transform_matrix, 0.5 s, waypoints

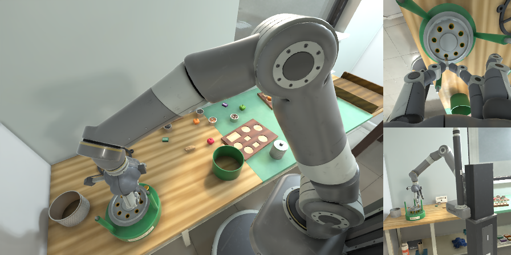R 514 309 186, 2 -1 -100, 81 -58 2, 4, tips 0 -14 175, 30 103 174, 0 13 178, -30 103 173. Camera 184 353 767, 48 -50 -72, -74 -67 -4
matrix: 0.582 0.813 0.016 0.514 0.813 -0.582 -0.013 0.309 -0.002 0.021 -1.000 0.186; gripper: 0.004; thumb: 0.000 -0.014 0.175; index: 0.030 0.103 0.174; middle: 0.000 0.013 0.178; ring: -0.030 0.103 0.173

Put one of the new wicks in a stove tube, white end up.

matrix: 0.589 0.808 0.016 0.513 0.808 -0.589 -0.014 0.310 -0.002 0.021 -1.000 0.179; gripper: 0.000; thumb: 0.000 -0.004 0.171; index: 0.030 0.108 0.169; middle: 0.000 -0.006 0.169; ring: -0.030 0.108 0.170
